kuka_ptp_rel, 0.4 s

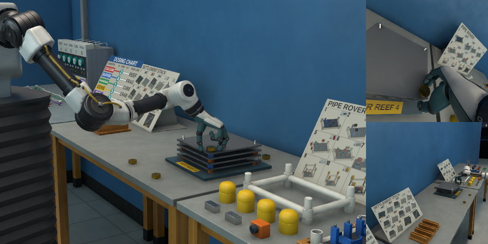R joints 14 38 81 15 -66 38, 488 -549 107, 0 0 -100, 77 -64 0, 47, tips 15 11 125, 24 73 125, 6 73 125, -10 41 66, -22 39 60. Torso joints 403. Base. Camera -978 -1677 615, 74 63 -22, 65 -76 0

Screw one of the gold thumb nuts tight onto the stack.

PTP_REL {A1 -0.09, A2 0.03, A3 0.08, A4 0.01, A5 0.01, A6 0.06}
GRIP(39.1)
SET_index({index_x 0.0, index_y -6.5, index_z 0.0})
SET_middle({middle_x 0.0, middle_y -6.5, middle_z 0.0})
